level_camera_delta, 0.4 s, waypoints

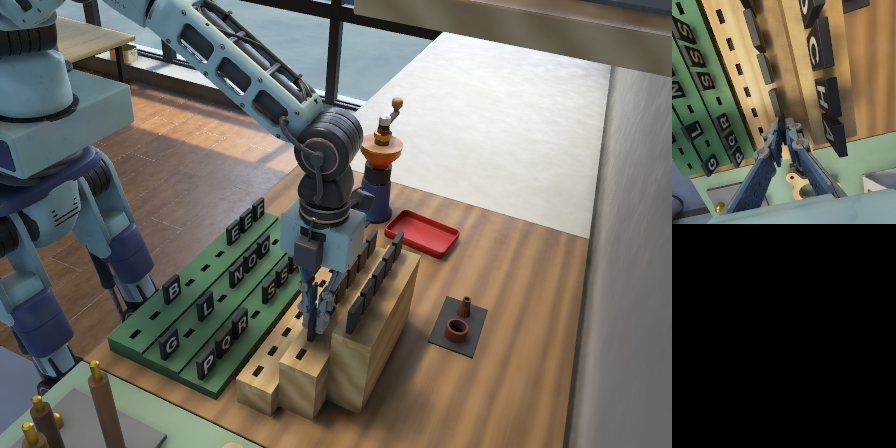R 15 576 575, 0 100 0, 91 0 -42, 8. Base. Camera 714, 4 58 81, 100 -7 0

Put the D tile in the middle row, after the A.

R500502500500501500514 B499501500
